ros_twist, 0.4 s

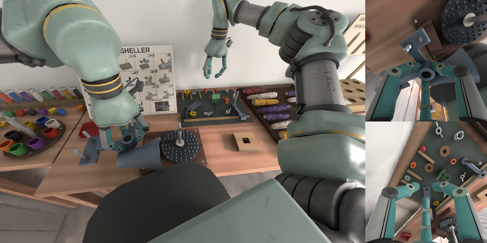R 575 -374 150, 0 0 -100, -98 20 0, 33, tips 0 -25 147, 21 12 146, -21 12 147. L 334 34 150, -1 5 -100, -24 -97 -5, 28, tips 0 21 146, 16 -11 145, -21 -14 147. Base. Head -22 47. Camera 100 -31 428, 63 -25 -74, -37 -93 0

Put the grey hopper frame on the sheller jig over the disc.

right_twist: {linear: {x: 0.000, y: 0.000, z: 0.000}, angular: {x: 0.00, y: 0.00, z: 0.00}}
right_gripper: {position: 0.033}
right_thumb: {thumb_x: 0.000, thumb_y: 0.000, thumb_z: 0.000}
right_index: {index_x: 0.000, index_y: 0.000, index_z: 0.000}
right_middle: {middle_x: 0.000, middle_y: 0.000, middle_z: 0.000}
left_twist: {linear: {x: 0.007, y: -0.190, z: 0.100}, angular: {x: 0.04, y: 0.04, z: -0.04}}
left_gripper: {position: 0.013}
left_thumb: {thumb_x: 0.000, thumb_y: 0.000, thumb_z: 0.000}
left_index: {index_x: 0.000, index_y: 0.000, index_z: 0.000}
left_middle: {middle_x: 0.000, middle_y: 0.000, middle_z: 0.000}
cmd_vel: {linear: {x: 0.000, y: 0.000}, angular: {z: 0.000}}
head: {pan: 0.00, tilt: 0.00}
